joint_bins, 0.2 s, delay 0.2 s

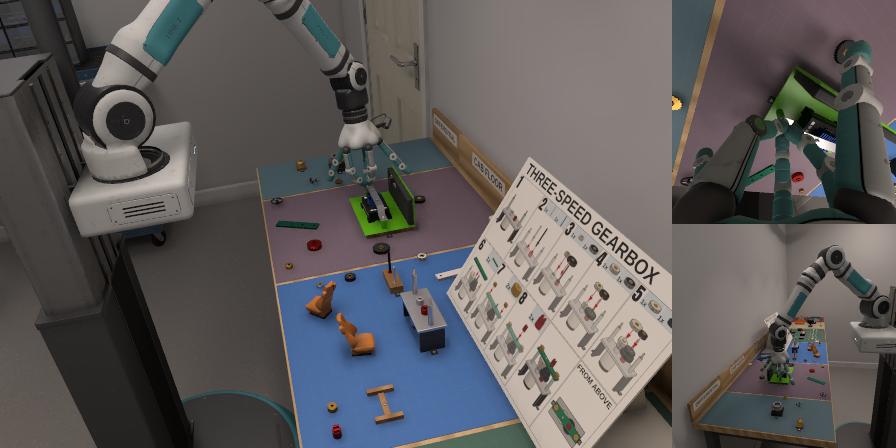R joints -27 43 102 -18 38 154, 549 196 63, 5 -18 -98, -39 -91 15, 1, tips 0 -7 145, 98 -32 141, 5 6 143, -8 7 145, -102 -33 138. Torso joints 771. Base. Camera 313 -1048 709, 10 85 -52, 98 -18 -11

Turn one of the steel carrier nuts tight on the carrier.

128 128 128 129 128 46 18 128 128 128 128 128 128 128 128 128 128 128 128 128 128 128 128 128 128 128
